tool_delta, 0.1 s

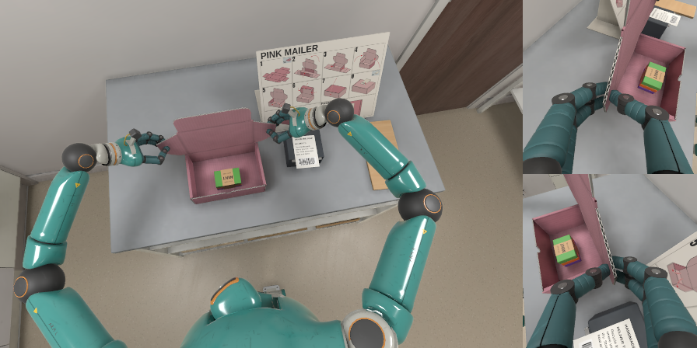R 37 822 414, -71 69 14, 19 -1 98, 0, tips 0 -6 142, 12 6 144, -12 9 145. L -280 820 351, 62 67 41, 55 0 -84, 0, tips 0 6 142, 12 -7 144, -12 -9 145. Base. Camera 1852, 1 95 31, 100 -1 0

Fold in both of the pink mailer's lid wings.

R501480501483500516500t500519489i500485493m500481491 L500519501516500484500t500481489i500516492m500519491 B500500500
